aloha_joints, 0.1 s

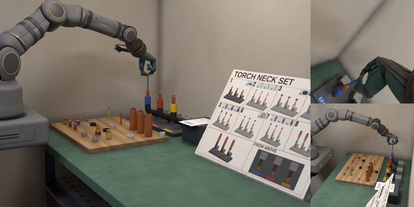R joints -34 51 -31 61 33 30 -10, 682 194 199, 12 5 -99, 98 17 13, 0, tips 16 28 90, 16 44 91, 6 38 53. Torso joints 570. Base. Camera -169 -1265 396, 51 84 -18, 86 -52 1
[-0.587, 0.898, -0.538, 1.067, 0.584, 0.516, -0.171, 0.00, 0.016, 0.028, 0.090, 0.016, 0.044, 0.091, 0.006, 0.038, 0.053, 0.570, 0.000, 0.000, 0.000]

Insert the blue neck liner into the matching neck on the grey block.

[-0.587, 0.898, -0.535, 1.074, 0.585, 0.508, -0.173, 0.00, 0.017, 0.034, 0.088, 0.017, 0.038, 0.088, 0.006, 0.037, 0.054, 0.571, 0.000, 0.000, 0.000]
